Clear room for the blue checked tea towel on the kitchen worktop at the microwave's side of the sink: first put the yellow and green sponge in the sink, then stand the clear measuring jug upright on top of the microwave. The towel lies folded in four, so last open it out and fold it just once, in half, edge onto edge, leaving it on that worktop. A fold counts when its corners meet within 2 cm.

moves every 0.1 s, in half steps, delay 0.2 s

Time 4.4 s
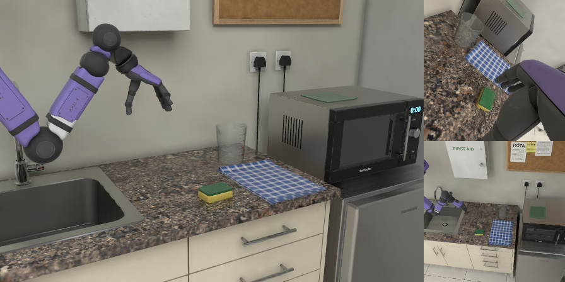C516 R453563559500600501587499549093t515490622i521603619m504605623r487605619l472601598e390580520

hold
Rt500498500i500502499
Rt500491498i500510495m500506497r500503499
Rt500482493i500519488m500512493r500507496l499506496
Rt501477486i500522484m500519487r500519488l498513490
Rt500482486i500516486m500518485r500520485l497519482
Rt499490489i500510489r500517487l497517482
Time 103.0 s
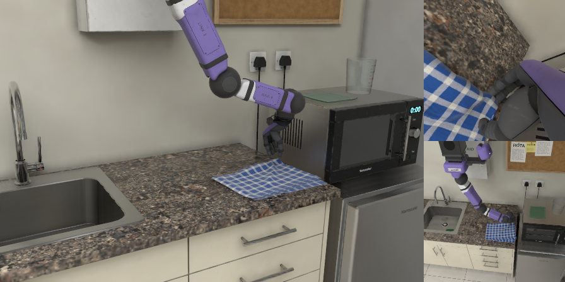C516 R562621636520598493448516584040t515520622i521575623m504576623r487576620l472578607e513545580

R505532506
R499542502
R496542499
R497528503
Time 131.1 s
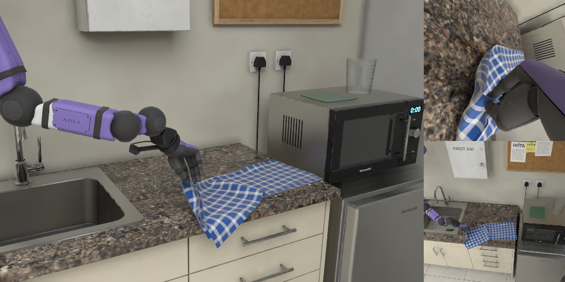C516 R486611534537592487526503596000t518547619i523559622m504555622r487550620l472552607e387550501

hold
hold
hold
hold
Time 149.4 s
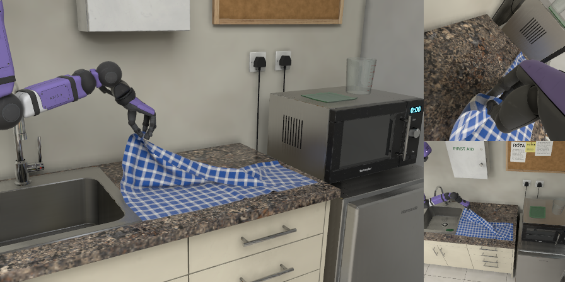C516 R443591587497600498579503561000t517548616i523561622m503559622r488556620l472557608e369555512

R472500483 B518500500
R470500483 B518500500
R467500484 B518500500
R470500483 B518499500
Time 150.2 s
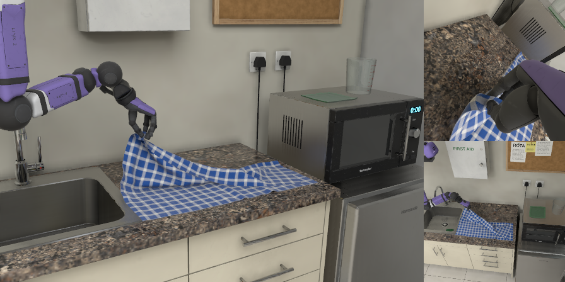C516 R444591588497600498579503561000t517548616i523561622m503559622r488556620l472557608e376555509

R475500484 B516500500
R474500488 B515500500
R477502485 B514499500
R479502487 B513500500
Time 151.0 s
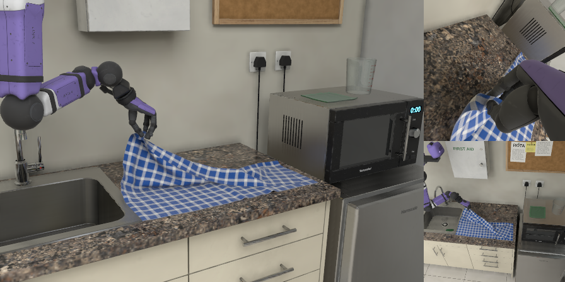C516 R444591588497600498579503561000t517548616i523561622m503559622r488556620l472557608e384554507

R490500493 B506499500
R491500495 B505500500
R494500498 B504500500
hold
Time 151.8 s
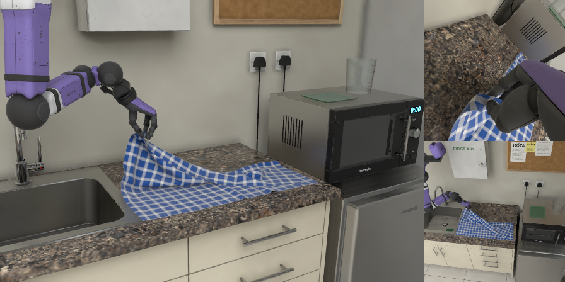C516 R444591588497600498579504561000t517548616i523561622m503559622r488556620l472557608e388554506

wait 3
R480508525502494499500
R459516552503488497500
R449524566505486497500
R452526569505488497500
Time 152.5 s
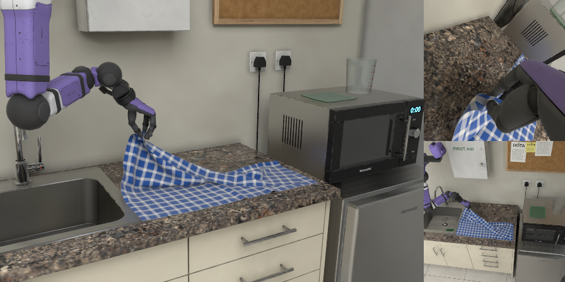C516 R441592591498600498578503563000t517548616i523561622m503559622r488556620l472557608e389554506

R454532563504490499500
R454536563504490499500
R454544555502492499500
R455548553502492501500
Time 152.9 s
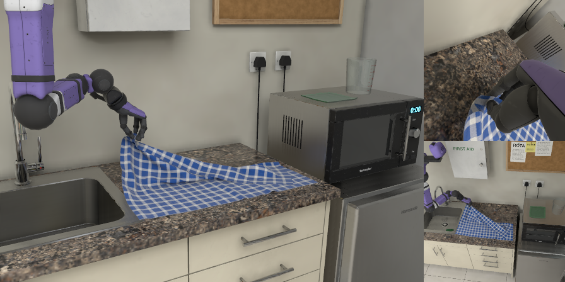C516 R432598605500600501572500569000t517548616i523561622m503559622r488556620l472557608e392554509

R458554548
R461562540499496502500
R463570533498498501500
R467574526498498501500
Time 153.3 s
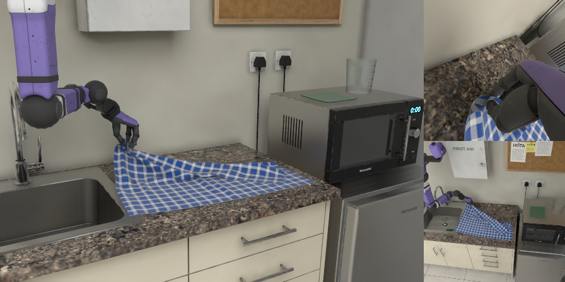C516 R423609615500600501569499572000t517548616i523561622m503559622r488556620l472557608e393555514

R471578514495500503500
R476574510495502503500
R486548504
R494518500499500502500
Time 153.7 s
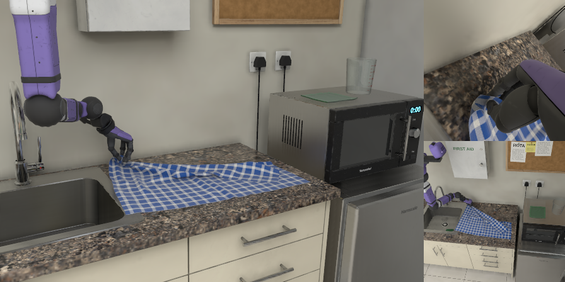C516 R417624620498600498569503573000t517548616i523561622m503559622r488556620l472557608e393555520

hold
hold
hold
hold
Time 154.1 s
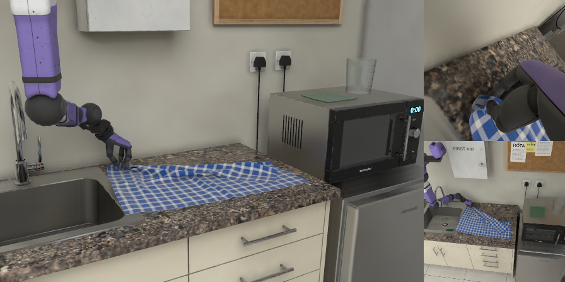C516 R415628620498600497569504572000t517548616i523561622m503559622r488556620l472557608e393555522

Rt504526483i497475491
Rt502517490i497482494m501493497r500502500l500502500
Rt500498501i498494499m501500500r500506500l500507500
Rt499484505i500503501m501505501r500507499l501507500
Rt499481505i500504500m500505500r500508500l500508500
Rt499481505i501506501m500505501r500505500l501504500
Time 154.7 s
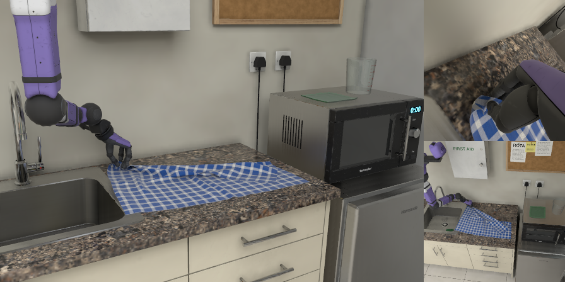C516 R415628620498600497569504572000t516548617i521561622m504560622r488558620l472559608e393555522

Rt499492501i500503500m500502500l500503500
Rt500499500
R498500499500498500500t500500499i500501500m500502500r500502500l500502500
R484500504500488500500l500502500
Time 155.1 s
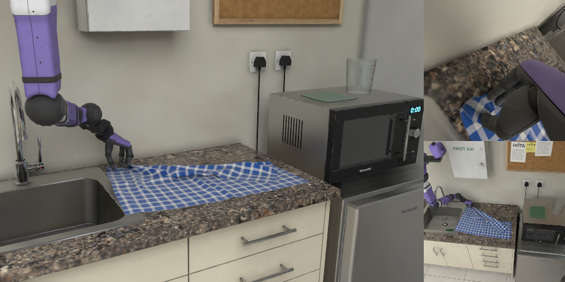C516 R415628620498600497569504572022t515528622i521565623m504565623r487565620l473567608e393555522

R469500505500478500500t500497500i500503500m500503500r500503500l500504500
R460498507500472500500
R461492505500472500500t500496500i500504500m500504500r500504500l500504500
R470478503500476500500
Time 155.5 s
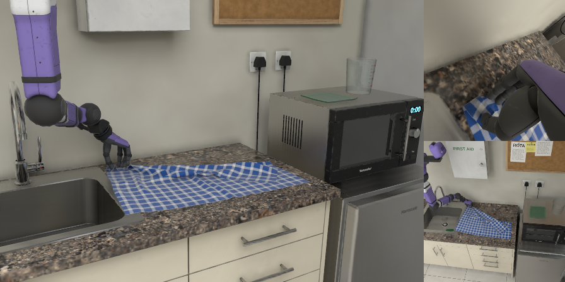C516 R412628621498600497563504578024t515528622i521567623m504567623r487568620l473569608e393555521

R484462499500482500500t500496500i500504500m500504500r500504500l500503500
R508442494502494501500t500495500i500505500m500505500r500505500l500505499
R532432485499506502500t500496500m500503500l500504500
R559452463499520502500t500497500i500503500m500503500r500503500l500504499
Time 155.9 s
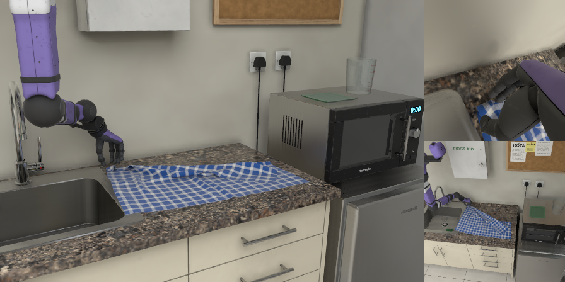C516 R406624621499600497549503587032t515524622i521571623m504571623r487572620l473573608e394555518

R577482444498530501500t500497500i500503500m500502500r500502500
R589502426498536499500i500502500m500502500r500502500
R590504431498538499500t500498500i500502500m500502500r500502500l500502500
R588504430498538499500
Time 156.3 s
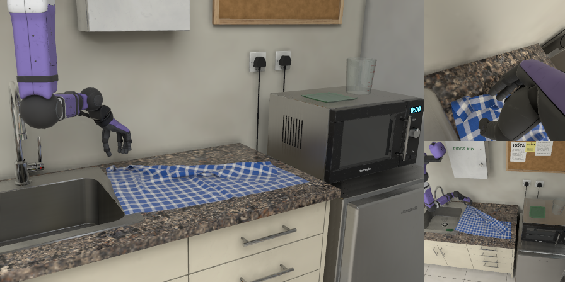C516 R416615614497600497558504581041t515520622i521576623m504576623r487576620l473578607e393555512

R585504434498538499500t500498500i500502500m500502500r500502500l500502500
R580504434498538499500
R579502438500540500500t500498500i500502500m500502500r500502500l500502500
R577502440501540498500
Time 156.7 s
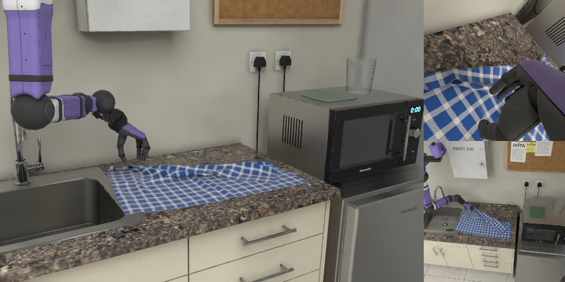C516 R434615600496600497578505563045t515518622i521578623m504578623r487578620l472580607e390554507

R577504440499538498500t500498500i500502500m500502500r500502500l500502500
R574504441499538498500
R574502443501538498500t501498500i500502500m500502500r500502500l500502500
R572502442501540498500m500501500
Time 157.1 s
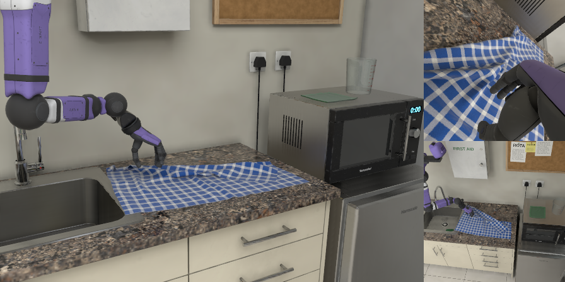C516 R450616587495600498592505539048t514516622i521579623m504580623r487580620l472582606e387554508

R574502443499538498500t500498501i500502500m500502500r500502500
R574502443499538498500i500501500m500501500l500501500
R574502441501538498500t500498500i500502500m500502500r500502500l500502500
R572504440500540500500i500501500
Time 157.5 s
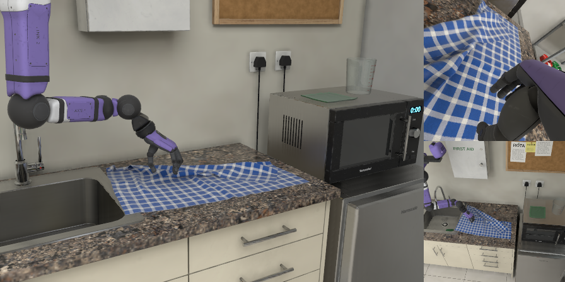C516 R465616575496600500599504513052t515514622i521581623m504581623r487582620l472583606e387555513

R569502444498536499500
R546500466499522498500
R517500484499510498500
hold
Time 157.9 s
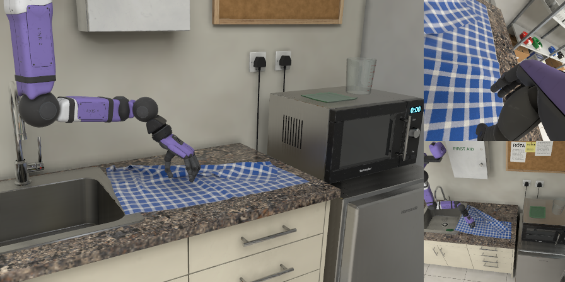C516 R480617563496600501599504486055t515512622i521583623m504583623r487584620l472585606e391555520

R499500502
hold
B506500500
B517500500
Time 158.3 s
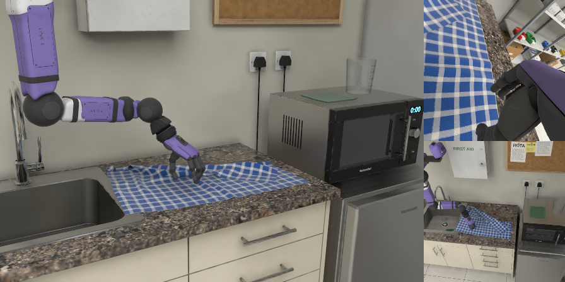C516 R482617561497600501598503481056t515512622i521583623m504583623r487584620l472585606e392555521

B530500500
B541499500
B551499499
B560499499
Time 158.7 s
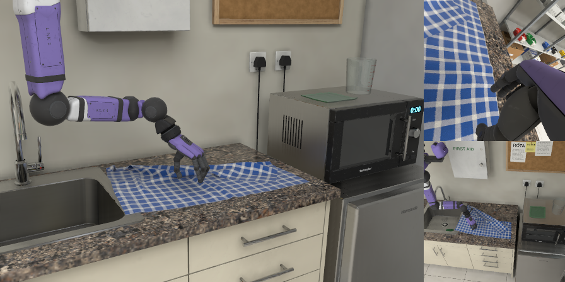C516 R487617564497600501598503481056t515512622i521583623m504583623r487584620l472585606e397555524

B566499499
B569499500
B569499500
B568499500
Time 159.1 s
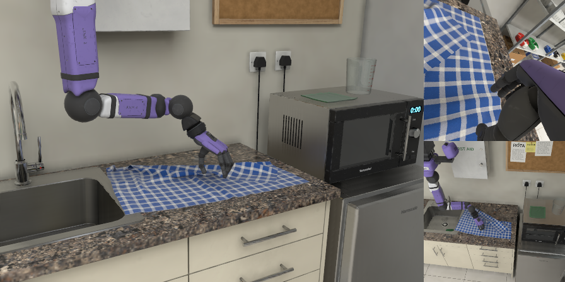C516 R507617575497600501598503481056t515512622i521583623m504583623r487584620l472585606e417555536

B564499499
B558499499
B550499500
B540500500
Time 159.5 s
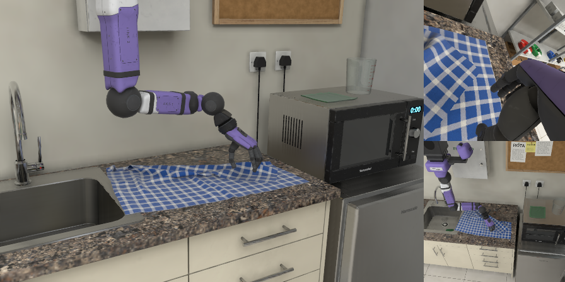C516 R532617589497600501598503481056t515512622i521583623m504583623r487584620l472585606e442555550

B529500500
B516500500
hold
hold
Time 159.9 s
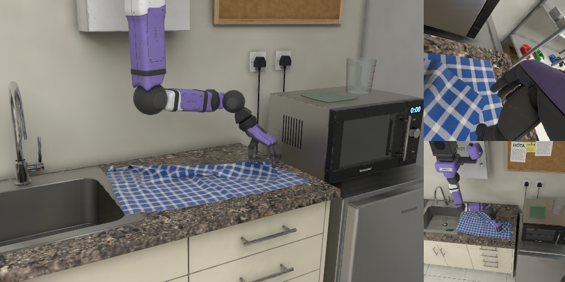C516 R547617598497600501598503481056t515512622i521583623m504583623r487584620l472585606e457555558

hold
hold
hold
R506526500500504500500
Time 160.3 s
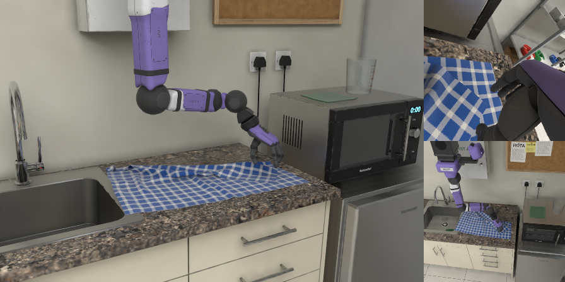C516 R548617598497600501598503481056t515512622i521583623m504583623r487584620l472585606e458555559

R513552500500510500500
R515560500500510500500
R512550502501508498500
R504542499
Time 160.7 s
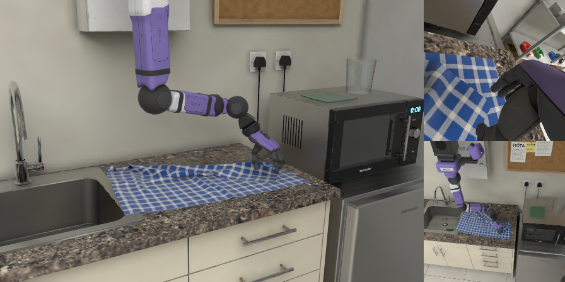C516 R549623598497600501597503477056t515512622i521583623m504583623r487584620l472585606e459555560

R502532501
R500518500
hold
hold
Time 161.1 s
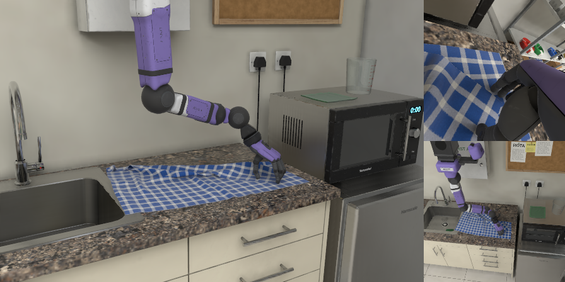C516 R551631598498600501597502475055t515512622i521583623m504582623r487584620l472585606e461555562

R496502499499500498500
R496500499499500496500t500502500i500498500m501499500r500497500l500498501
R494500498t501515498i500492500m500496500r500494500l500494501
R494502500t503531492i499483499m500490498
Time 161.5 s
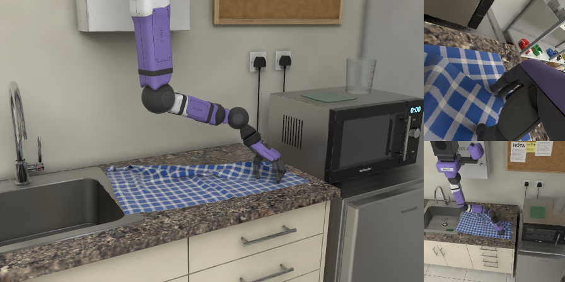C516 R551631598500600500597500474055t515512622i521583623m504583623r487584620l472585606e461555562

R493502502t504543484i499476496m500486497r500495500l500496501
R495500503t499493502i500501500m500497500l500498501
R494498500t498479507i501509501
R494500500t498476509i501510502m500502502r500497500l500497501
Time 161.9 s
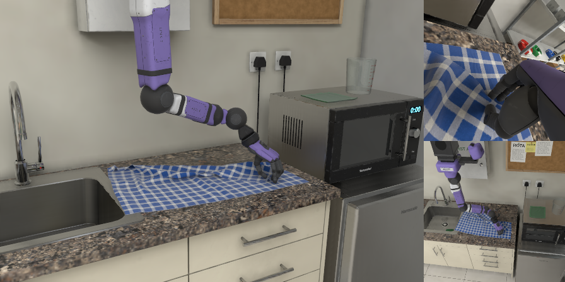C516 R550631599500600500597500474006t518546613i520563621m504571621r487577620l472579607e460555561

R494500500t499492502
R493502502t500500501i500496500m500497501r500496500l500496500
R491502502498498499500t500508499i500494499m500499500r500493500l500493500
R493502502t502522493i499486497m500494498
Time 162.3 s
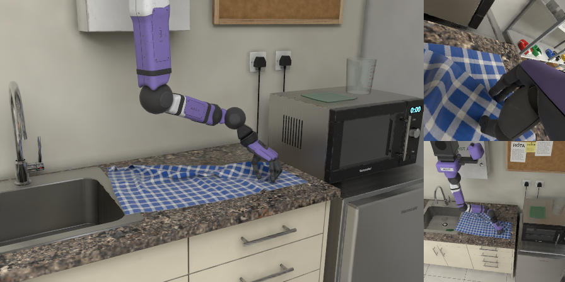C516 R549631599500600500597500474034t515524622i521574623m504573623r487574620l472576607e460555561

Rt503530488i499482496m500492497r500495500l500495500
Rt502517493i500490498m500494498r500497500
Rt498482506i501510502m500503502r500503500l501501500
Rt498474508i501512502
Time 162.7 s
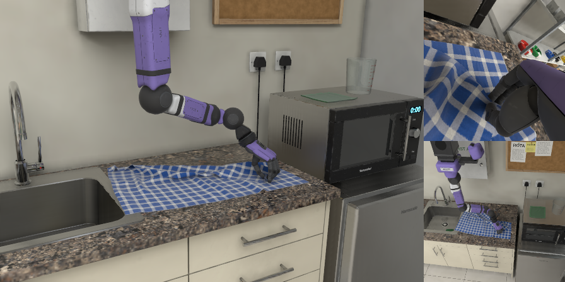C516 R548631599500600500597500475002t517546615i520560621m504567621r487567620l472569607e460555561

Rt498475507i500512502m500504502l501502500
Rt500489502i500504500l500502500
Rt500494501
Ri500498500
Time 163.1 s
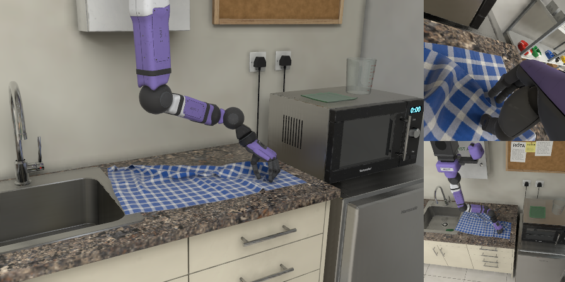C516 R548631599501600500597499475031t515525622i521572623m504570623r487571620l473571607e460555561

Rl500501500
hold
R496502499501500498500
Rt501500500i500499500m500499500r500496500l500497500
Rt501511497i500494499m500497499r500493500l500494500
Rt500501500i500498500m500499500r500498500l500498500
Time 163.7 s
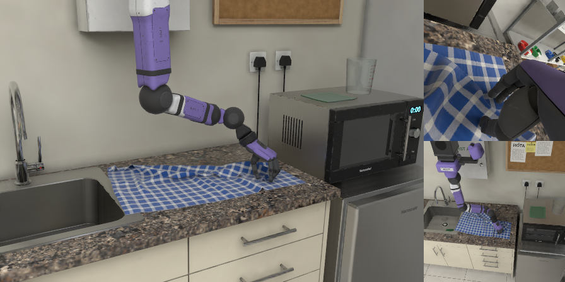C516 R548631599501600500597499475032t515523622i521570623m504570623r487571620l473572607e459555560

R500500500t501512497i500493499m500496499r500496500l500496500
Rt500498501i500501500m500500501r500501500l500501500
R500500500t501509498i500495499m500497499r500497500l500497500
Rt499496501i500502500m500501500r500500499l500500501
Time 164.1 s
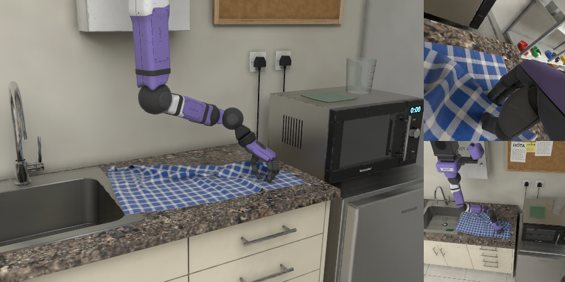C516 R548631599501600500597499475023t515529621i521566623m504568623r487566620l473568608e459555560

Rt501511497i500494499m500496499r500497500l500496500
Rt499496502i500503501m500501501r500501500l500501500
Rt501509497i500497499m500497499r500498500l500498500
Rt499493502i500503501m500500501r501500500l500501500
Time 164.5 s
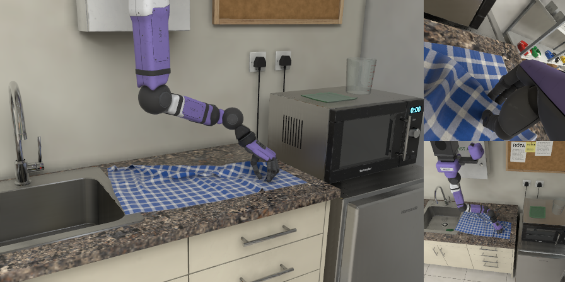C516 R548631599501600500597499475017t516533620i521564622m504567622r487564619l473566608e459555560

Rt499497501i500499500m500499500r500498500l500498500
Rt501511496i500494499m500497499r500498500l500498500
Rt504530486i499483495m500491497r500497500l500497500
Rt500497501i500501500m500500501r500499500l500499500
